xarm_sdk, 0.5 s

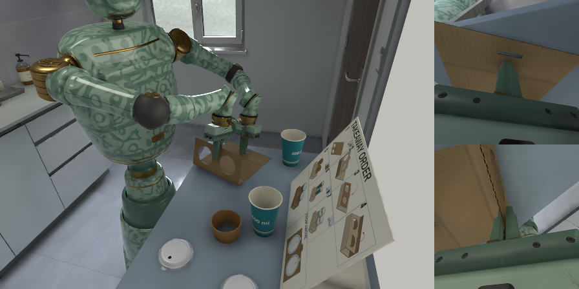R 367 72 80, -3 -26 -97, -6 -96 26, 1. L 376 231 16, -1 -25 -97, 100 -7 1, 0. Base. Camera 880 -555 628, -53 66 -53, 80 60 -5
right.set_servo_cartesian([366.7, 72.2, 79.5, 165.0, 0.6, -3.5])
right.set_gripper_position(9)
left.set_servo_cartesian([376.2, 231.2, 15.7, 179.6, 14.8, 86.2])
left.set_gripper_position(0)
base.move(0.0, 0.0, 0.0)

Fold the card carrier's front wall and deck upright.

right.set_servo_cartesian([366.4, 56.9, 94.3, 183.0, 0.7, -3.7])
right.set_gripper_position(0)
left.set_servo_cartesian([376.1, 233.9, 24.3, 179.8, 13.7, 86.2])
base.move(0.0, 0.1, 0.0)
